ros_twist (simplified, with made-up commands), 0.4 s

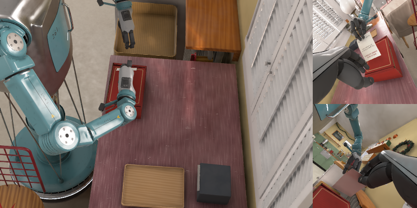R 364 8 954, -3 83 -56, -1 56 83, 0, tips 15 41 124, 21 52 124, 5 55 124. L 339 173 925, 7 -16 -98, -44 88 -18, 24, tips 15 -27 124, 21 -66 125, 4 -66 125. Base. Camera 513 -1057 2224, -1 59 -81, 99 11 6

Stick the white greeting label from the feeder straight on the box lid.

right_twist: {linear: {x: 0.000, y: -0.008, z: -0.085}, angular: {x: -0.01, y: 0.18, z: -0.13}}
right_gripper: {position: 0.000}
right_thumb: {thumb_x: 0.000, thumb_y: 0.000, thumb_z: 0.000}
right_index: {index_x: 0.000, index_y: 0.000, index_z: 0.000}
right_middle: {middle_x: 0.000, middle_y: 0.000, middle_z: 0.000}
left_twist: {linear: {x: 0.000, y: 0.000, z: 0.000}, angular: {x: 0.00, y: 0.00, z: 0.00}}
left_gripper: {position: 0.024}
left_thumb: {thumb_x: 0.000, thumb_y: 0.000, thumb_z: 0.000}
left_index: {index_x: 0.000, index_y: 0.000, index_z: 0.000}
left_middle: {middle_x: 0.000, middle_y: 0.000, middle_z: 0.000}
cmd_vel: {linear: {x: 0.000, y: 0.000}, angular: {z: 0.000}}
